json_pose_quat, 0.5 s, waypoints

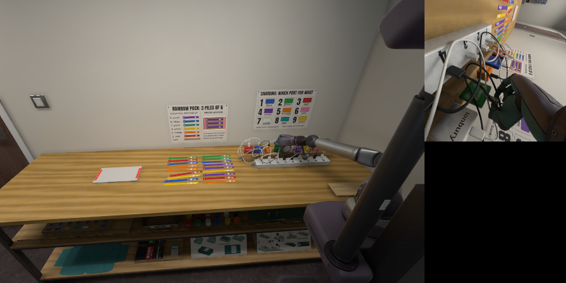R 764 75 122, 89 6 -44, -8 100 -2, 2, tips 18 34 107, 18 58 109, 7 45 63, -10 43 56, -22 42 51. Base. Camera -380 531 823, 85 0 -52, 0 -100 0
{"arm": {"position": [0.764, 0.075, 0.122], "rotation": [0.527, -0.040, 0.849, 0.011], "gripper": 0.002, "thumb": [0.018, 0.034, 0.107], "index": [0.018, 0.058, 0.109], "middle": [0.007, 0.045, 0.063], "ring": [-0.010, 0.043, 0.056], "little": [-0.022, 0.042, 0.051]}, "base": [0.000, 0.000, 0.000]}

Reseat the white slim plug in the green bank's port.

{"arm": {"position": [0.764, 0.081, 0.122], "rotation": [0.531, -0.098, 0.838, -0.082], "gripper": 0.000, "thumb": [0.020, 0.054, 0.094], "index": [0.022, 0.040, 0.096], "ring": [-0.010, 0.044, 0.055]}}
